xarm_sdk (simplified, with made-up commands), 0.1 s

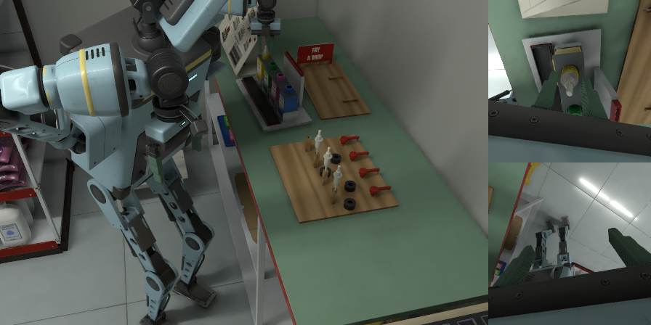R 356 -244 429, 0 0 -100, 0 -100 0, 110. L 5 675 163, 1 0 -100, 85 52 1, 34. Base. Camera 888 -787 1091, -42 62 -67, 83 56 0
right.set_servo_cartesian([356.4, -244.2, 428.6, 180.0, -0.2, 0.0])
right.set_gripper_position(850)
left.set_servo_cartesian([4.8, 674.6, 162.7, 179.5, 0.2, 121.4])
left.set_gripper_position(259)
base.move(0.0, 0.0, 0.0)

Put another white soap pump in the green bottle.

left.set_servo_cartesian([8.2, 672.4, 173.7, 179.5, 0.2, 121.4])
